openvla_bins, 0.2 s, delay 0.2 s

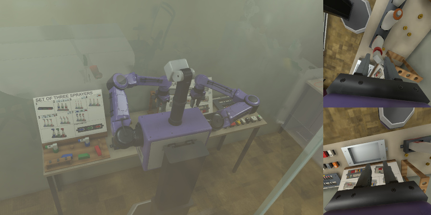R 230 -19 1735, -12 75 65, -92 16 -36, 34. L -6 1 1654, -12 75 65, -60 -58 55, 40. Base. Camera 1361, 12 -75 -65

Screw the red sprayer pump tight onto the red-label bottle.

128 128 128 128 128 128 92 127 134 133 134 94 99 109 128 128 128
